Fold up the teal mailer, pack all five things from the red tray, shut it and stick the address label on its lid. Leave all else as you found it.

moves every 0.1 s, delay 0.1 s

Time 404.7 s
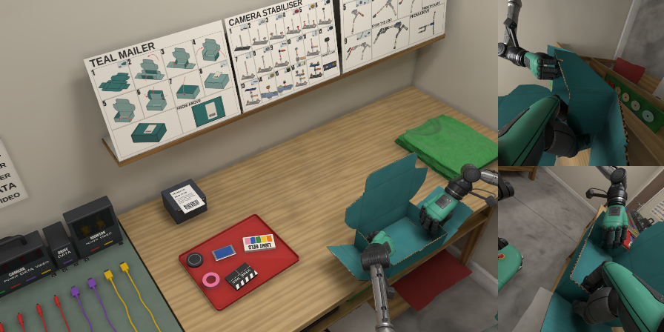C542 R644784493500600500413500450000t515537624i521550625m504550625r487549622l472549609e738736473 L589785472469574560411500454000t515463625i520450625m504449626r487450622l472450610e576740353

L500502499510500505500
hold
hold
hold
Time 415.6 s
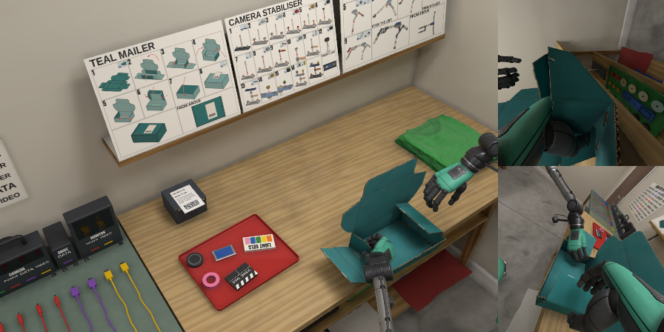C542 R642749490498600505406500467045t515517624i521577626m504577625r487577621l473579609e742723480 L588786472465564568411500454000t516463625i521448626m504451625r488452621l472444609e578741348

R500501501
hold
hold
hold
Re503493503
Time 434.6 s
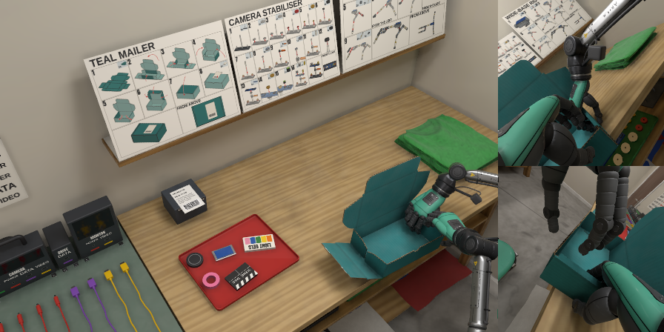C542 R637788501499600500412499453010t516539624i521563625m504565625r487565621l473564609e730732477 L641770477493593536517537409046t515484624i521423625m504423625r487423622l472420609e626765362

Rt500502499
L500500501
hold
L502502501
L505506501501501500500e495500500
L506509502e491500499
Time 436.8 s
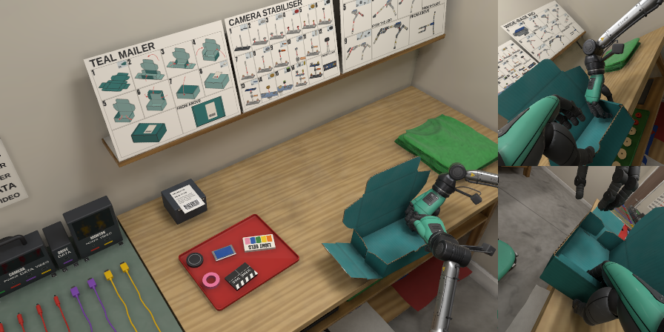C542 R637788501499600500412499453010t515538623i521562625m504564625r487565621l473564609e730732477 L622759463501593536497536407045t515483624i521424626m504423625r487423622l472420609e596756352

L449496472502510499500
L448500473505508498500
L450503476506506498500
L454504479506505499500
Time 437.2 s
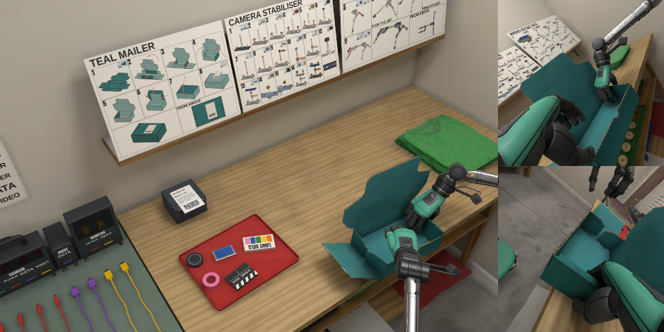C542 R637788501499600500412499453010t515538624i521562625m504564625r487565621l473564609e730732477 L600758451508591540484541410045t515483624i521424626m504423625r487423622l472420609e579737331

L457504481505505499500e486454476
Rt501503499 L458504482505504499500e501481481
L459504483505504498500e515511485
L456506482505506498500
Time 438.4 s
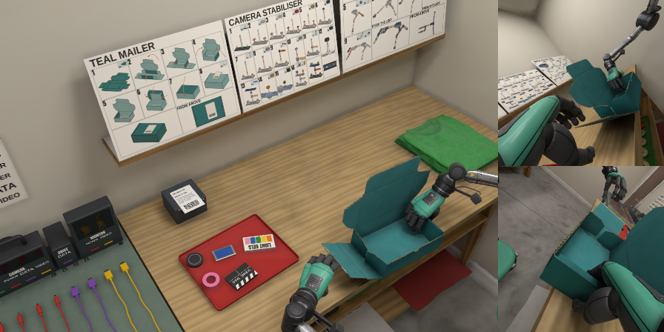C542 R637788501499600500412499453009t516539623i521562625m504564625r487565621l473564609e730732477 L551766436532576557462565434045t515483624i521424626m504423625r487423622l472420609e579739334

hold
hold
hold
hold
L502499500
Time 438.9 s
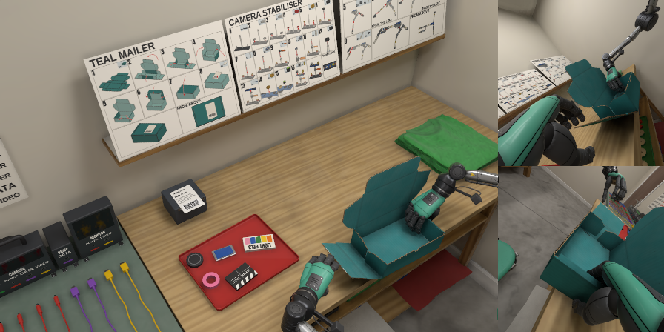C542 R637788501499600500412499453010t515538623i521562625m504564625r487565621l473564609e730732477 L551766436533576556462565434045t515483624i521424626m504423625r487423622l472420609e579739335

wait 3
R501503500
R501504500
hold
hold
L501515500504499498500
L502529501508499496500e510515509
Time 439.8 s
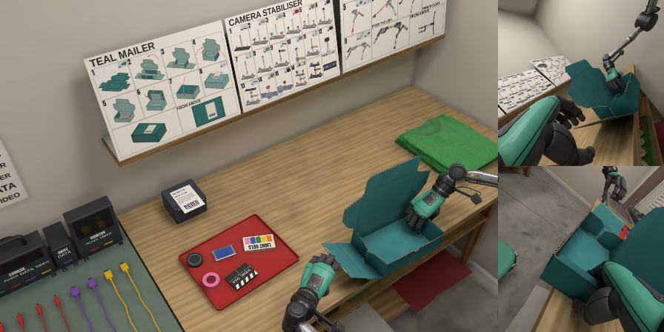C542 R637788501499600500412499453010t515538623i521562625m504563625r487565621l473564609e730732477 L552766436533576556462565434045t515483624i521424626m504423625r487423622l472420609e579739334

L505534503508500496500
L508530507506500497500
L514523513503500498500
L518514519501501500500
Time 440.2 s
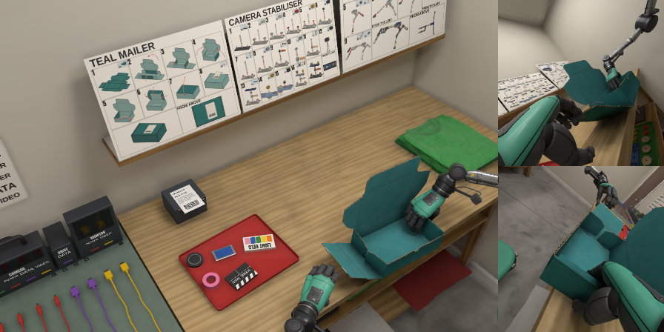C542 R637788501499600500412499453010t515538623i521562625m504563625r487565621l473564609e730732477 L554778437536568564466573441045t515483624i521424626m504423625r487423622l472420609e584745340

L516498522499505501500
L513484523498510501500
L509479525498513501500
Rt500503500 L508481528499515500500
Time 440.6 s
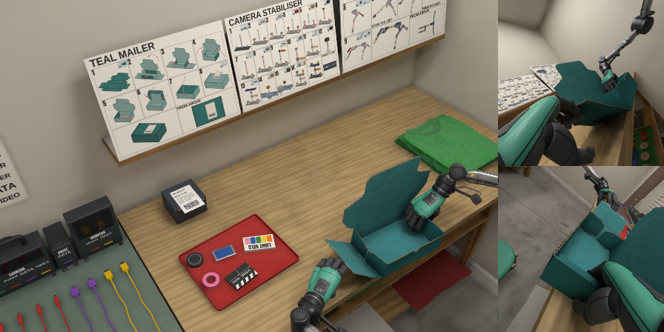C542 R637788501499600500412499453010t515538623i521562625m504563625r487565621l473564609e730732477 L561778446541568561462573444045t515483624i521424626m504423625r487423622l472420609e584747346

L512484527500515500500
L517486525501513499500
L522489522501511498500
L525492521502510498500i500499500
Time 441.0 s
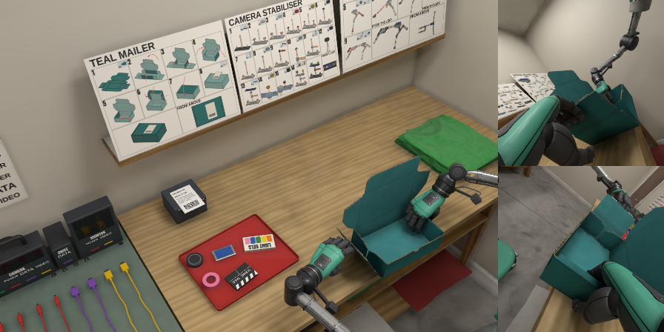C542 R637788501499600500412499453009t515538624i521562625m504563625r487565621l473564609e730732477 L566771457553568551451574453045t515483624i521424626m504423625r487423622l472420609e580743363

Rm500499500 L527497520502509498500m500499501
L527500519501509498500e505497521
L524502516502508497500e505496520
L519503513502506497500
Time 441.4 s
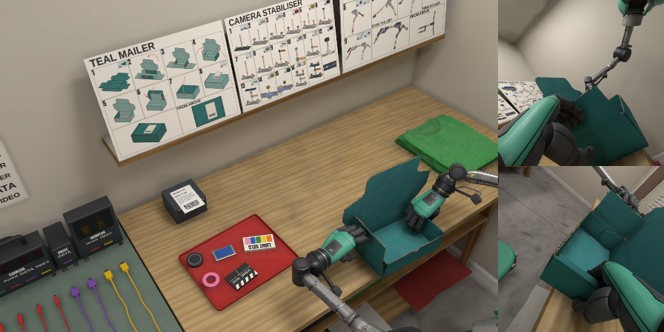C542 R637788501499600500412499453009t515538624i521562625m504563625r487565621l473564609e730732477 L578769465562565544447576462046t515483624i521424626m504423626r487423622l472420609e582742373

L517506512501505499500
L517507512499505503500
L515507510495504508500i500497500
Rt500504498m500501500 L512506508492503513500
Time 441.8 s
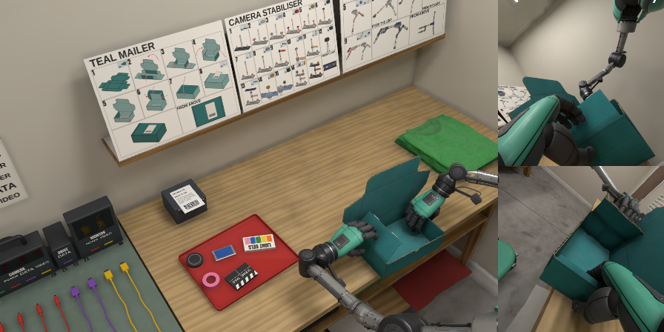C542 R637788501499600500412499453009t515538624i521561625m504562625r487565621l473564609e730732477 L585771469567563539445577468045t515483624i521425625m504423626r487423622l472420609e584741381

L508507506491502515500m500499500
L506509504491500516500i500501500
L505511503491499517500i500501500m500499500
L505512503491500516500
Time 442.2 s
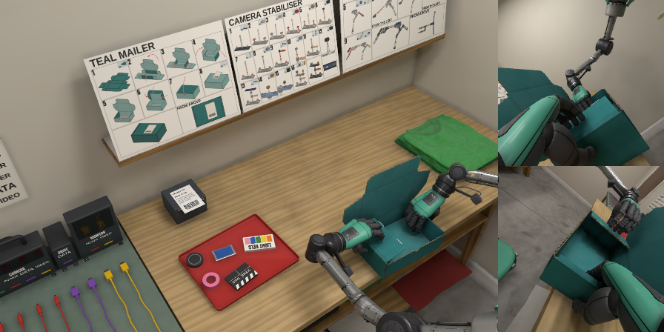C542 R637788501499600500412499453009t515538623i521561625m504563625r487565621l473564609e730732477 L589774472553580529430560462046t515483624i521422625m504423625r487423622l472420609e582740380

L504512503491500516500
L503511503491500516500
L502510502492500516500
L501509502492500517500
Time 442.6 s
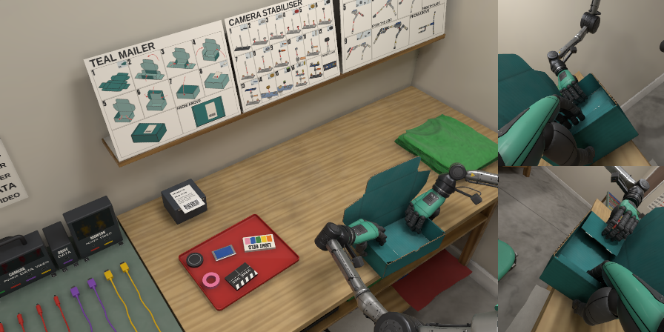C542 R637788501499600500412499453009t515538623i521561625m504563625r487565621l473564609e730732477 L590780472532593517418536455046t515483624i521423625m504422625r487423622l472420609e581738379

L500507500491500517500
L499504500492499515500
L499502500495500509500m500501501
L499501500498500503500e497495501
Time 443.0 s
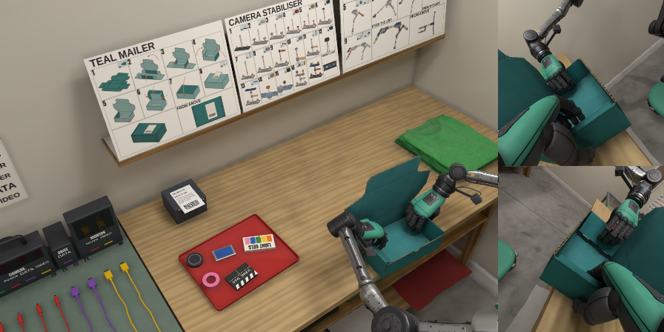C542 R637788501499600500412499453009t515538623i521561625m504563625r487565621l473564609e730732477 L589783472509599505413510452046t515483624i521422625m504422625r487423622l472420609e579736380

Li499502500
Lm500502500
L500500500499500501500t500497500i500501500r501503500l500504500
L500500500498500504500t500495500m500501499r501505500l500506500
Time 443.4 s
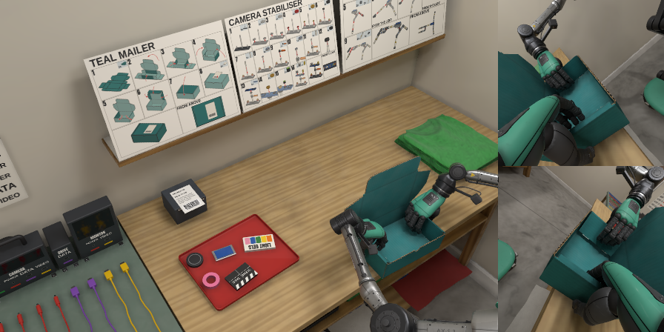C542 R637788501499600500412499453009t515538623i521561625m504563625r487565621l473564609e730732477 L589783472506600504413507452046t515483624i521422625m504422626r487423622l472420609e578734380

L499500500497500506500i501500500l500506500
L498501499497500504500t500496500r500502500l500506500
L497503498t500496500r500499500l500505500
L497505498l500505500
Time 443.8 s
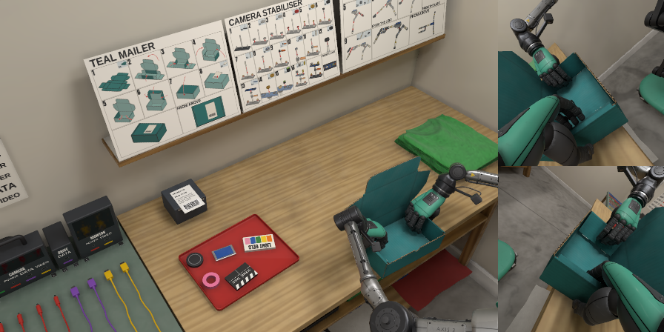C542 R637788501499600500412499453009t515538623i521561625m504563625r487565621l473564609e730732477 L589783471500600500412500452042t515479624i521422626m504422625r488426622l472427609e578733381

L497505498t500496500l500505500
L497505499t500496500m500500501l500505500
L496504499m500500501l500505500
L496503499t500497500l500499500
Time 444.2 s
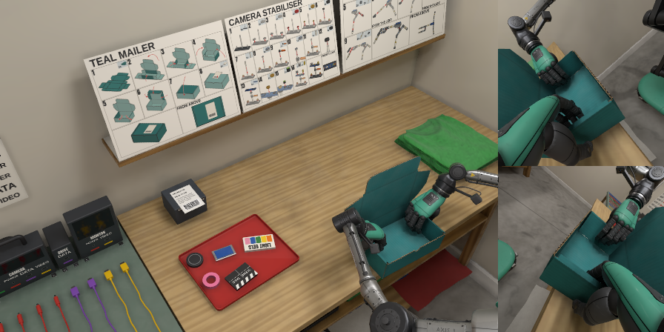C542 R637788501499600500412499453009t515538623i521561625m504563625r487565621l473564609e730732477 L588784471500600500412500452037t515475624i521422626m504423625r488425622l472432609e578734381

L497504498t500497500l500499500
L497504499t500497500m500500499
L497503499t500497500
L497503499t500497500l500501500
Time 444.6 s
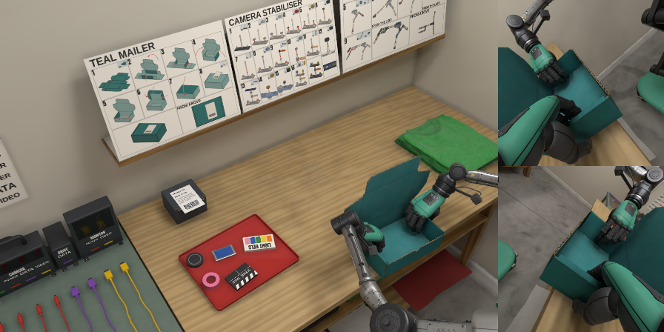C542 R637788501499600500412499453009t515538623i521561625m504563625r487565621l473564609e730732477 L587786470500600500412500452034t515471624i522422625m504422626r488424622l472430609e578734380

L496503499
Lt499497500l500501500
L497503499m501500500r500501500l500501500
Lt500497500i499501500m501500500r500501500
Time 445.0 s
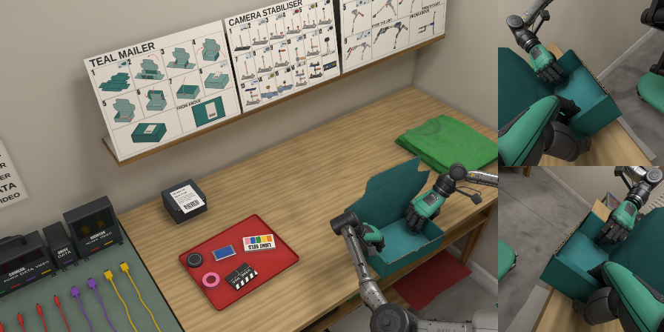C542 R637788501499600500412499453009t515538623i521562625m504563625r487565621l473564609e730732477 L587786470500600501412500452031t515467624i522421626m504421625r488424622l472429609e578734380

Lt500497500m500500501l500501500
Lt500497500m499500500r500501500l500501500
Lt500497500i500501500
Lt500498499i500503500m500502500l500496500
L496503499t501489495i500508499m500505499r500502500
L495504498t503479490i500515497m500508498r500504499
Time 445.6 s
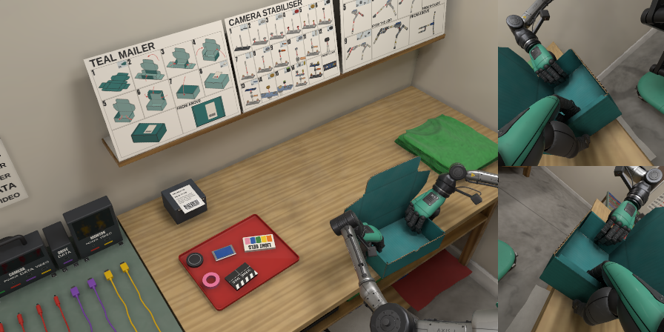C542 R637788501499600500412499453009t515538623i521561625m504563625r487565621l473564609e730732477 L587786470500600500412500452027t515463624i521421626m504421625r488423622l472428609e578734380

L494504497t503475487i500518496m500510497l500499500
L493504497t503478489r500505499l500501500
Rm500499500 L493504497i499517497l500502500
Rt500503500 L493504497
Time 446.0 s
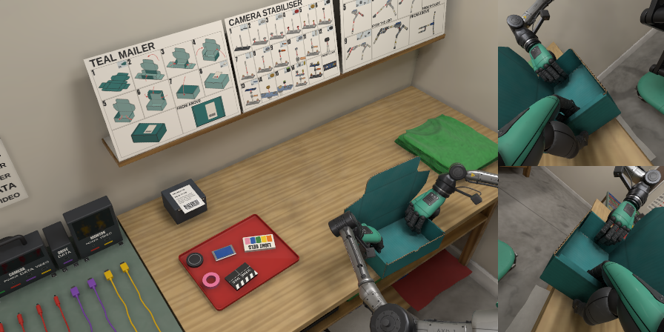C542 R637788501499600500412499453009t515539623i521562625m504564625r487565621l473564609e730732477 L586786469501600501412501452020t516457621i521422625m504422625r488423621l472425609e578734380

Lt502480490l500501500
Rt500501500 Ll500499500
hold
hold
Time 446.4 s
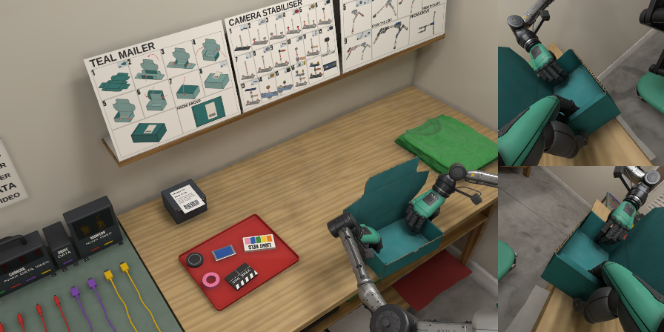C542 R637788501499600500412499453008t515540623i521563625m504564625r487565621l473564609e730732477 L585786469501600501412501452020t515457621i521422625m504422625r487423621l473425609e578734380

Rt501501500 L495504498
L494504498
L494504497
Ri500496499 L493504497
L492504497t503482491i500518497l500501500
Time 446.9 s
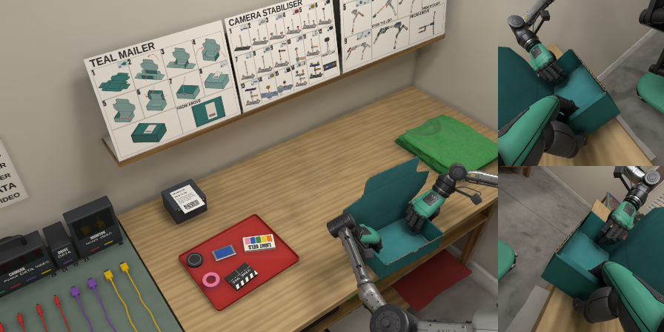C542 R637788501499600500412499453008t516541623i521563625m504564625r487565621l473564609e730732477 L585786469501600501412501453020t515456621i521422625m504422625r487423621l473425609e578734379

L493504497
L494504497
Lt502484492m501509499r501506499
hold
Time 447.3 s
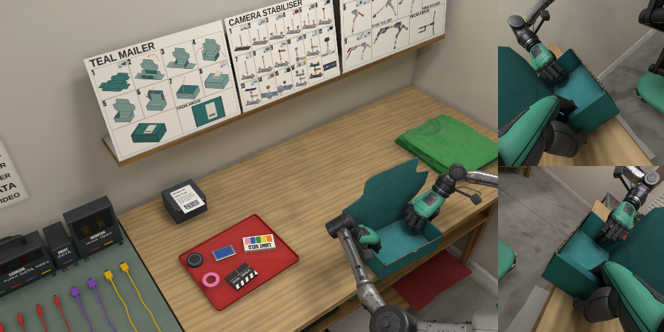C542 R637788500499600500412499453008t516541623i521564625m504564625r487565621l473564609e730732477 L584786469501600501412501452018t516455621i521423625m504422624r487423621l473426609e577734379

L495504498499499502500
hold
hold
hold
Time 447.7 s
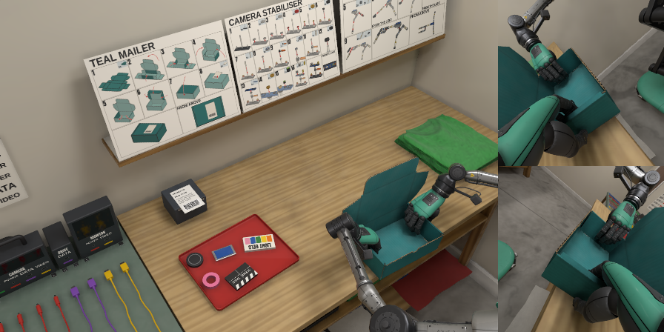C542 R637788500499600500412499453008t516541623i521564625m504564625r487565621l473564609e730732477 L584786469501600501412501452017t516455621i521423625m504423625r488424621l473426609e577734379

L494504497
hold
L494504497t502485493
L493504497m500509498
